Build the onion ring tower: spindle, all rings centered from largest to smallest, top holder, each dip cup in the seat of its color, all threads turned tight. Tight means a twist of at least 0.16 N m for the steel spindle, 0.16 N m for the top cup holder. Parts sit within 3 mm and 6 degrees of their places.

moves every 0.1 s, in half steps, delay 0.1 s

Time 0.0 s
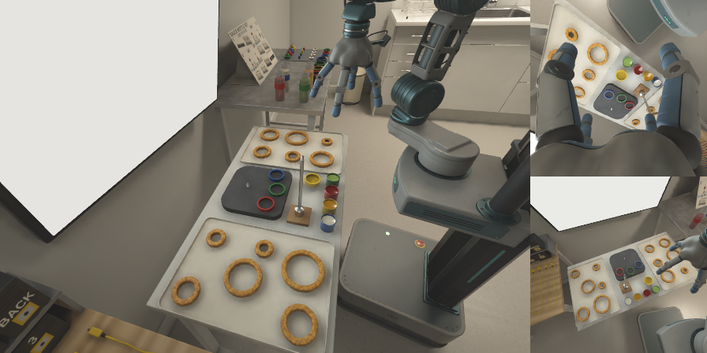C542 R552579419500600500455500411160t500407658i593500658m500593658r407500658e620522438

hold
R500494500
R500480500e500482500
R500464500e500464500
R500450500e500454500
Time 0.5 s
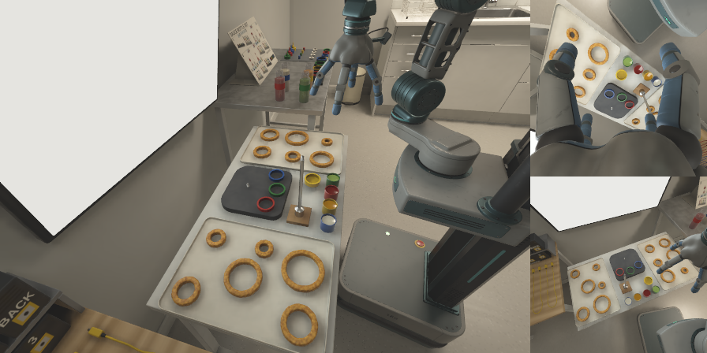C542 R552576420500600500455500411160t500407658i593500658m500593658r407500658e620521438

R500448500e500454500
R500452500e500454500
R500464500e500458500
hold
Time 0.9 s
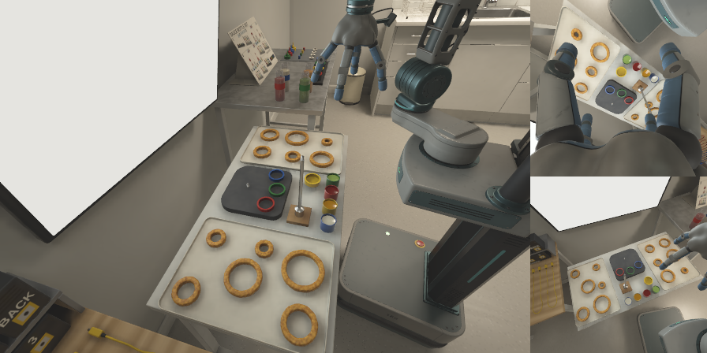C542 R552566419500600500455500411160t500407658i593500658m500593658r407500658e620511438

hold
hold
hold
hold
B502500504
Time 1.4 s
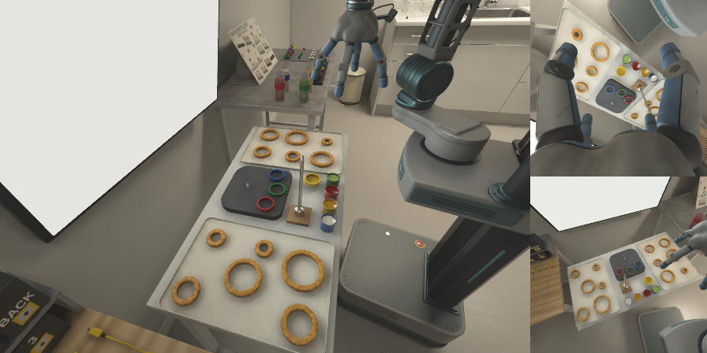C542 R552565420500600500455500411160t500407658i593500658m500593658r407500658e620509438

B508500518
B516501536
R496500499 B521501549
B522501550
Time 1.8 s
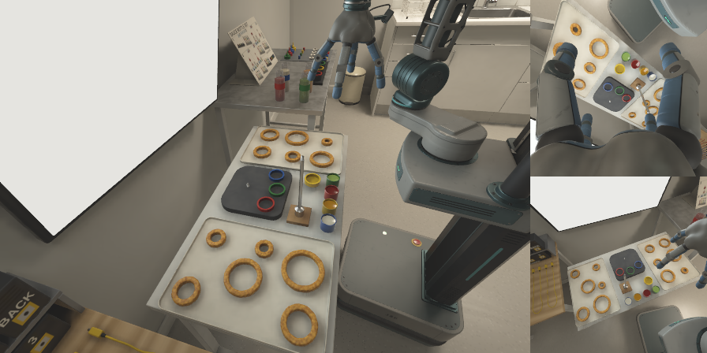C542 R548565416500600500460500408160t500407658i593500658m500593658r407500658e615509438

B518501542
B511500525
hold
hold
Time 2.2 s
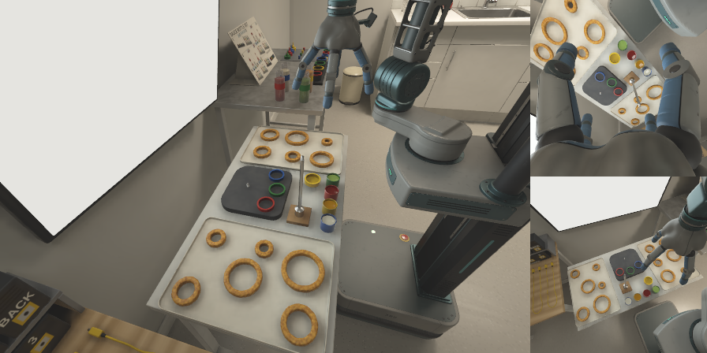C542 R538565407500600500472500404160t500407658i593500658m500593658r407500658e602509437

hold
hold
hold
R502500501
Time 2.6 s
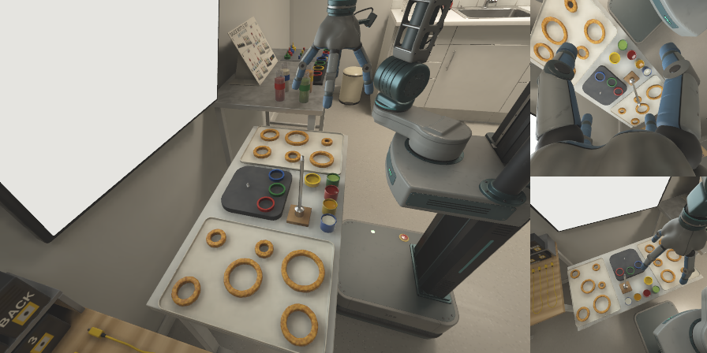C542 R538565407500600500471500404160t500407658i593500658m500593658r407500658e602509437

hold
hold
hold
R496504494500496500500
R484512479498484499500
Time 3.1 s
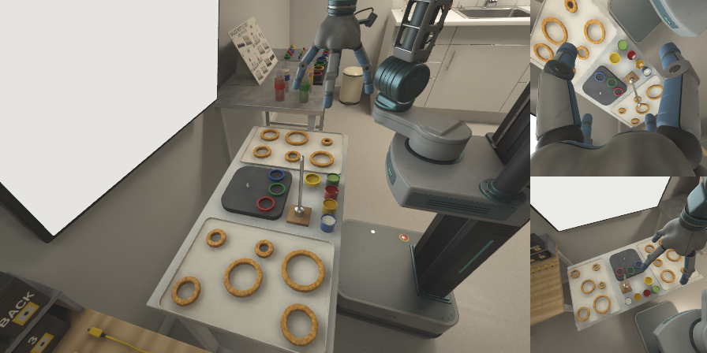C542 R539565407500600500472500404160t500407658i593500658m500593658r407500658e602509438

R469522461498468499500
R455534441496454499500
R448544426496442499500
R443552416497434501500
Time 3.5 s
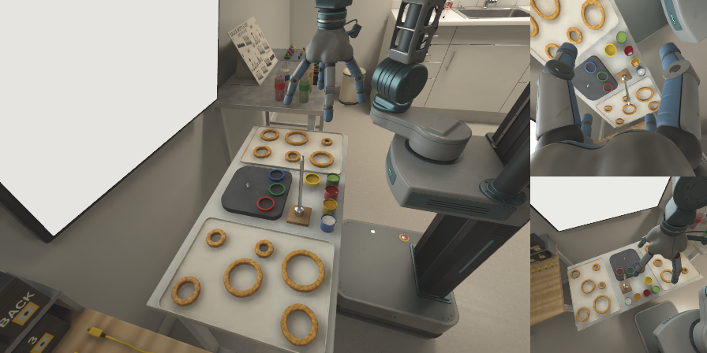C542 R532571398502600498497498400160t500407658i593500658m500593658r407500658e595508434

R444556412499432504500
R451558417501434504500
R460554426502440505500
R470546441502450505500
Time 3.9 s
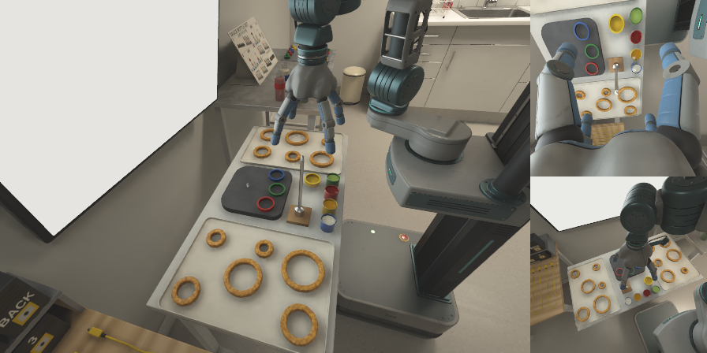C542 R521583380502600499544498410160t500407658i593500658m500593658r407500658e580510423

R481530459501466504500
R490516480501482504500
hold
hold
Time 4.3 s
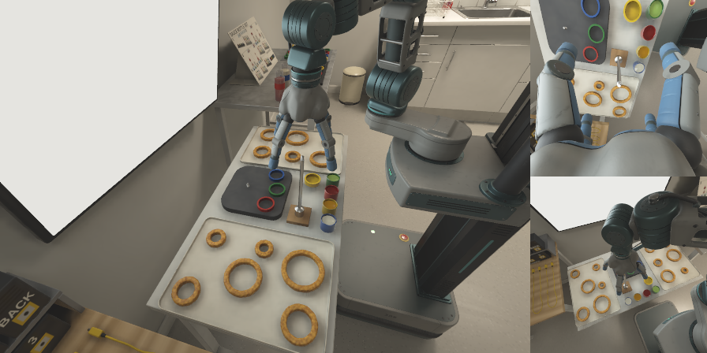C542 R517588373500600500562500422160t500407658i593500658m500593658r407500658e573511416

hold
Rt500504500i496500500m500496500r504500500
Rt500512500i488500500m500488500r512500500
R500498500t500512500
Rt500511499i489500499m500489499r511500499
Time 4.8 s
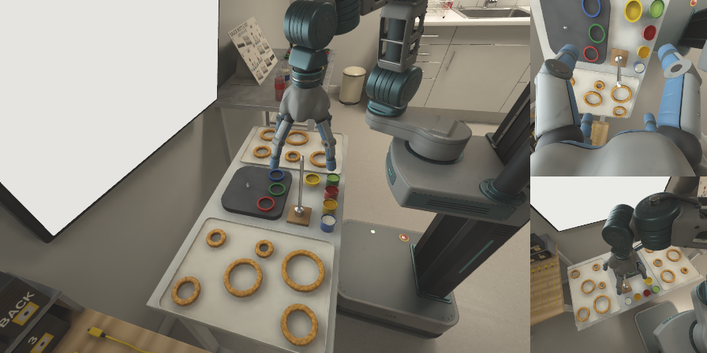C542 R517588373500600500562500422157t500412658i588500658m500588658r412500658e574511417

Rt500511500i489500500m500489500r511500500
Rt500512500i489500500m500489500r511500500
Rt500512500i488500500m500488500r512500500
Rt500511500i489500500m500489500r511500500
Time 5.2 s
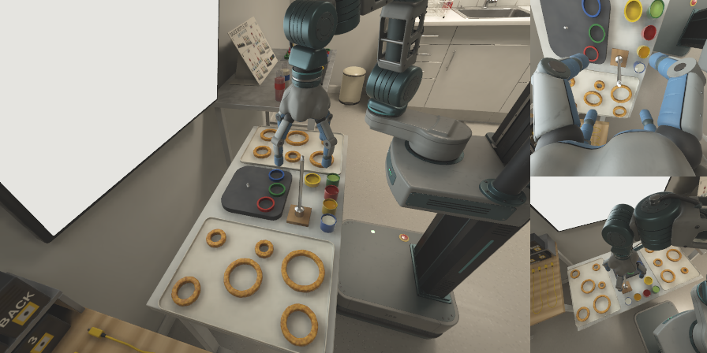C542 R517588373500600500562500422127t500428658i574500658m500574658r426500658e574511417

Rt500512500i489500500m500489500r511500500
Rt500512500i489500500m500489500r511500500
Rt500512500i489500500m500489500r511500500
Rt500512500i488500500m500488500r512500500
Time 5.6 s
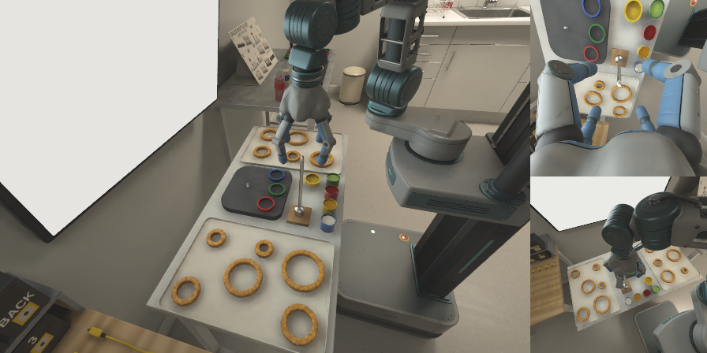C542 R517588373500600500562500422098t500444658i561500658m500560658r440500658e574511417

Rt500512500i488500500m500488500r512500500
Rt500505500i488500500m500488500r512500500
Rt500506500i487500500m500487500r513500500
R502512501t500506500i494500500m500494500r506500500
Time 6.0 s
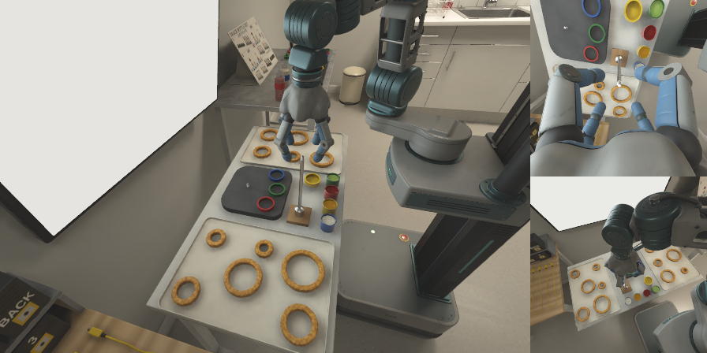C542 R517588373500600500562500422070t500457658i546500658m500546658r454500658e574511417

R502528501t500509500i492500500m500492500r508500500
R500548500t500503499i495500499m500495499r505500499
R500564500t500509497i484500495m500484495r516500495
R500570500t500508500i492500500m500492500r508500500
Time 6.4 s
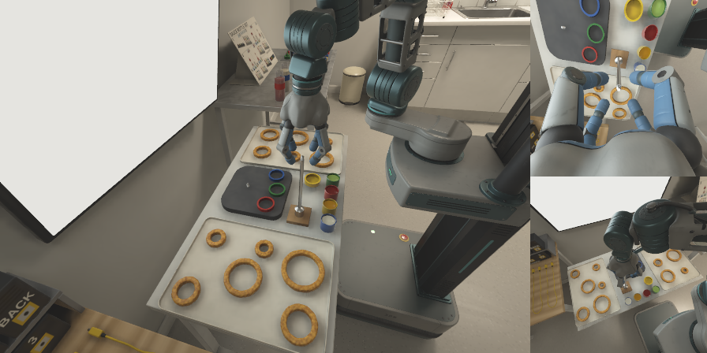C542 R517594373500600500562500422053t500465657i537500658m500537658r463500658e573512416

R502566501t500502500i496500499m500496499r504500499
R502552501t500509497i487500495m500487495r513500495
R502538501t500503501i498500501m500498501r502500501
R500520500t500501502
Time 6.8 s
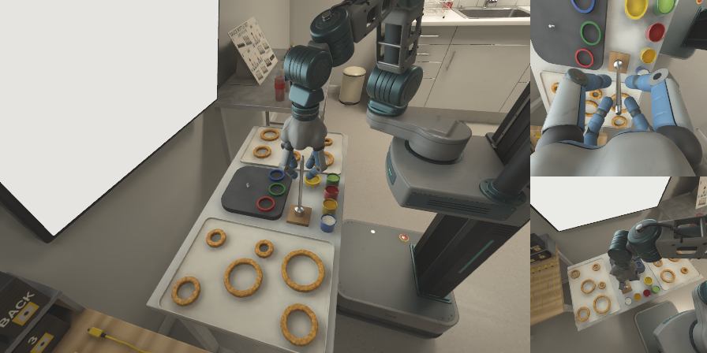C542 R517607373500600500562500422034t500472656i526500655m500526655r474500655e570513414

R500508500t500500502i503500503m500503503r497500503
Rt500503500i498500501m500498501r502500501
Rt500507497i491500496m500491496r509500496
Rt500502500i499500500m500499500r501500500
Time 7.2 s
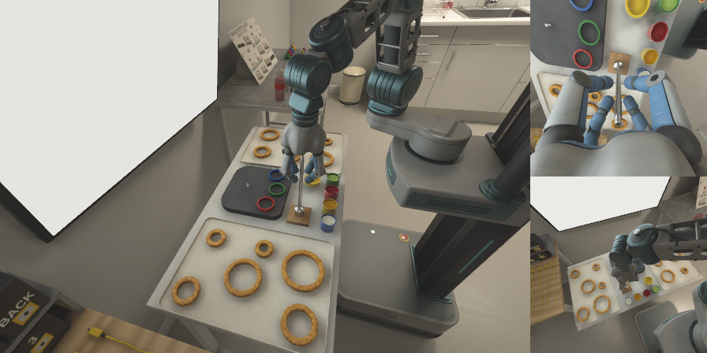C542 R517610373500600500562500422030t500476657i525500657m500525657r475500657e569514413

Rt500503501i498500501m500498501r502500501
hold
Rt500504500i498500501m500498501r502500501
Rt500505500i496500501m500496501r504500501
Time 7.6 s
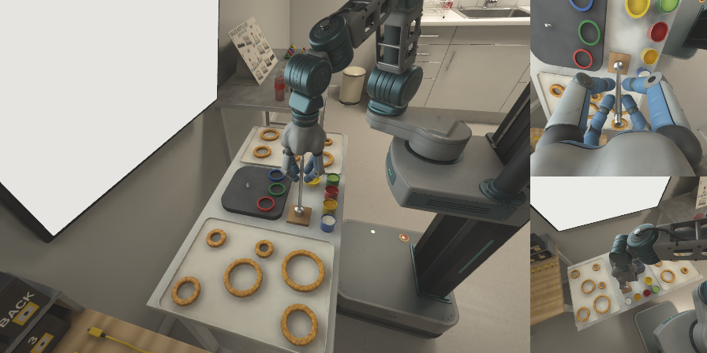C542 R517610373500600500562500422022t500480657i521500657m500521657r479500657e569514413

Rt500505500i496500500m500496500r504500500
Rt500505500i495500500m500495500r505500500
Rt500505500i495500500m500495500r505500500
Rt500505500i495500500m500495500r505500500
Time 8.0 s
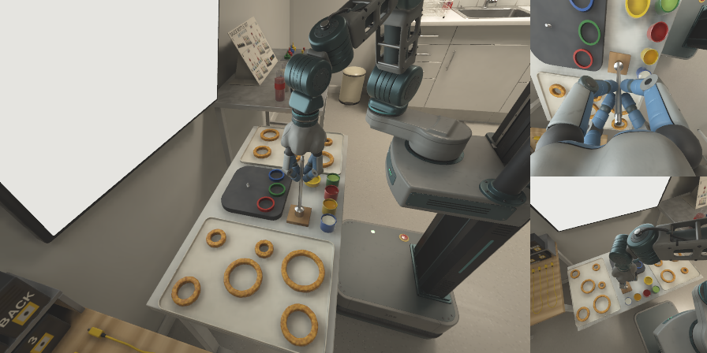C542 R517610373500600500562500422012t500486657i517500657m500517657r483500657e569514413

Rt500503500i495500500m500495500r505500500
Rt500500499i495500500m500500499r505500500
Rt500509495i487500493m500487493r512500493
Rt500519488i474500482m500473482r526500482
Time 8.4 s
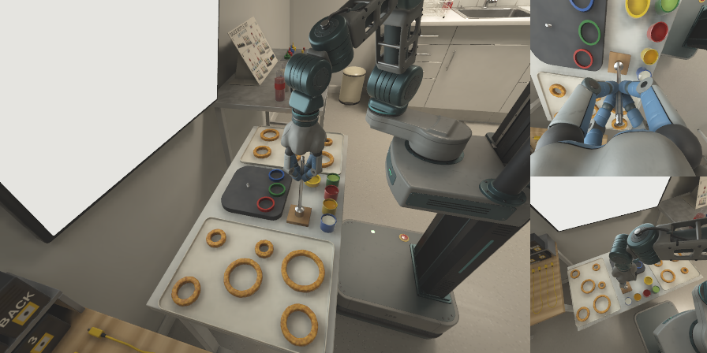C542 R517610373500600500562500422008t500488658i513500659m500514658r487500659e569514413

Rt500527482i463500470m500462471r537500470
Rt500525483r536500471
Ri465500472r535500472
hold
Rt500524484
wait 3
R500498500
hold
hold
R500482500
R499468502
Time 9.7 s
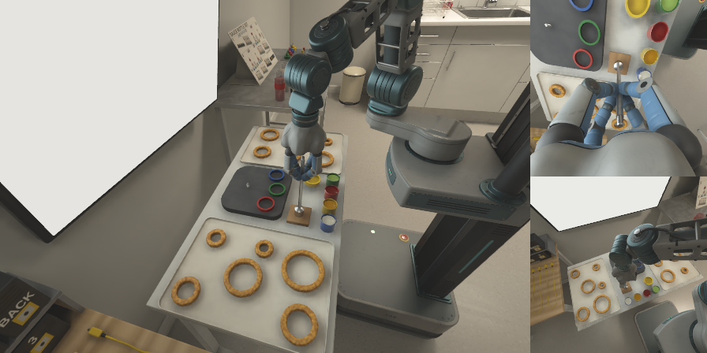C542 R517610373500600500562500422003t500491656i511500657m500513657r489500657e569514413

R497456503500498500500
R494452506500496500500
R481454512500490500500
R470464523501484498500
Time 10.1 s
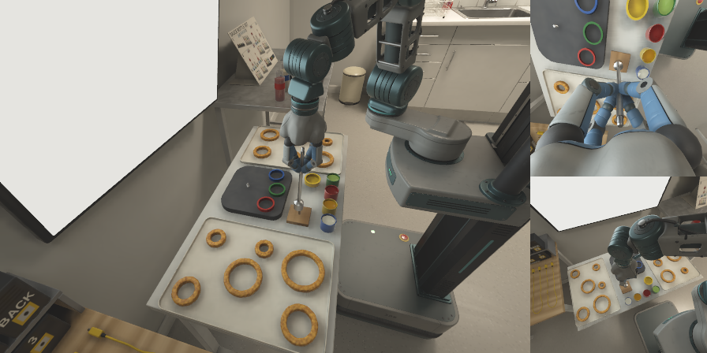C542 R517602374500600500563500422003t500491656i511500657m500513657r489500657e571512415

R456470533501476498500
R445474540500470500500
R437476545500466500500
R431482552500464500500
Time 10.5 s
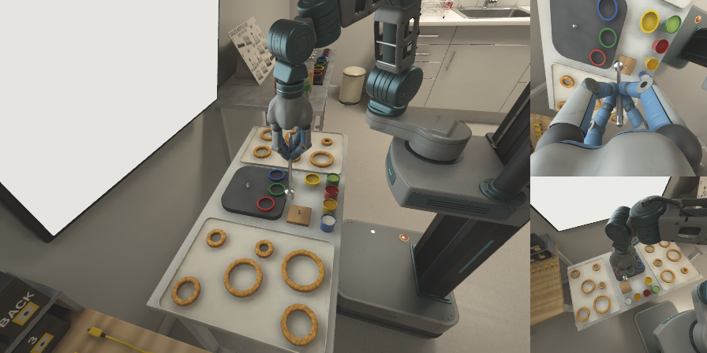C542 R508595380500600500575500434003t500491656i511500657m500513657r489500657e568513416

R425492556499462502500
R424502558499462502500t500523485i465501471
R427510557501462503500
R429516551502464501500
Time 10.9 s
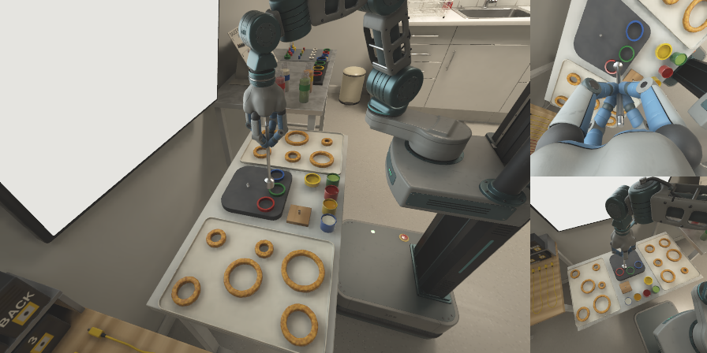C542 R493593392501600499590499456003t500491656i511500657m500513657r489500657e559517417

R437518545501468503500
R446518538499472502500
R457516531499476502500
R467514522501482503500
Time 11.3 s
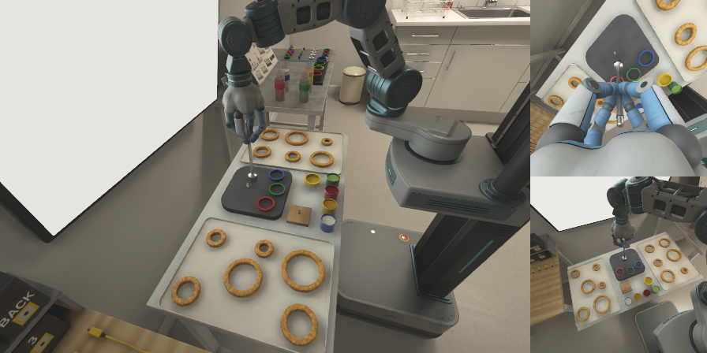C542 R479597402501600500598499479003t500491656i511500657m500513657r489500657e549522419

R480512514501490503500
R491512507500494500500
R497510503500498500500i465501471r536501471
R497508501
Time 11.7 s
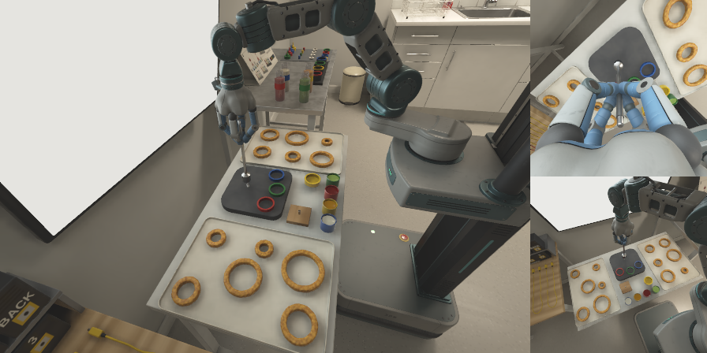C542 R475600405500600500599499488003t500491656i511500657m500513657r489500657e544525419

R500506500
R502506501
R502506501
R501504498
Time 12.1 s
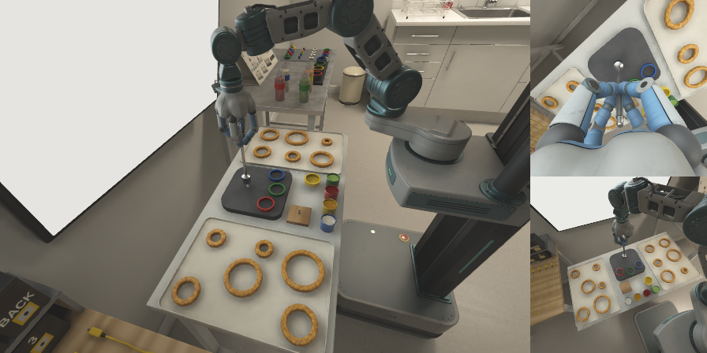C542 R474602405500600500599500489003t500491656i511500657m500513657r489500657e544526419

hold
hold
hold
hold
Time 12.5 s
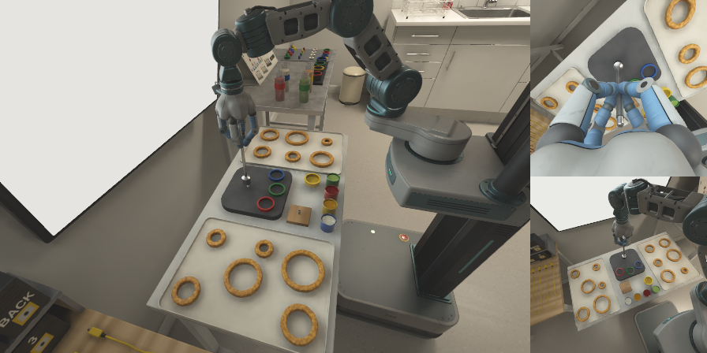C542 R474603405500600500599500488003t500491656i511500657m500513657r489500657e544526419

hold
R500502500
R500504500
R502504501
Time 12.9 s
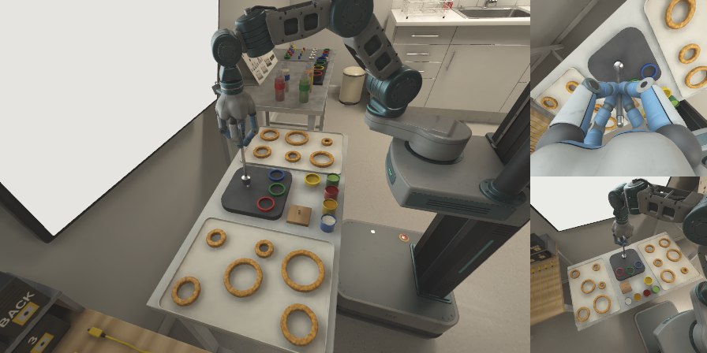C542 R474603405500600500599500488003t500491656i511500657m500513657r489500657e544526419

R502504501
hold
Rt500522486i465501471m500463471r536501471
hold
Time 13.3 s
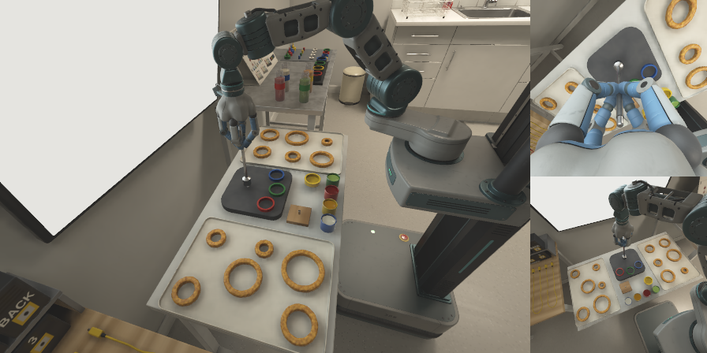C542 R474605405500600500599500488003t500491656i511500657m500513657r489500657e544526419

Ri464501471r536501471
Ri464501471r536501471
R500500500i464501471r536501471
R500502500i464501471r536501471
R500504500i464501471r536501471
R500508500i464501471r536501471
